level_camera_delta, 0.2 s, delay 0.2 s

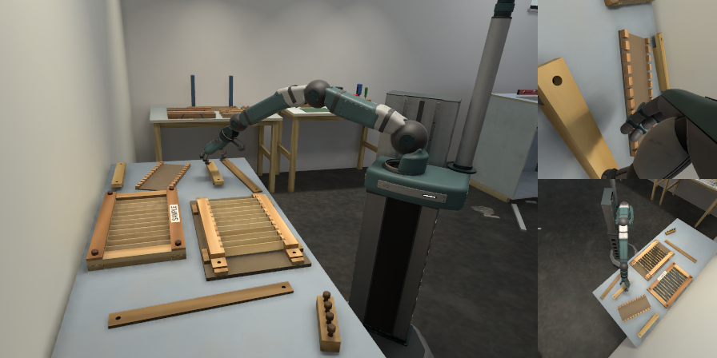R -216 530 1514, -3 82 58, -95 15 -26, 49, tips 15 15 124, 21 79 125, 4 79 125. Base. Camera 617, 2 37 93, 100 -5 0

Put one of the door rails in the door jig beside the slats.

R496500510506494499500t500500500i500500500m500499500 B500500500
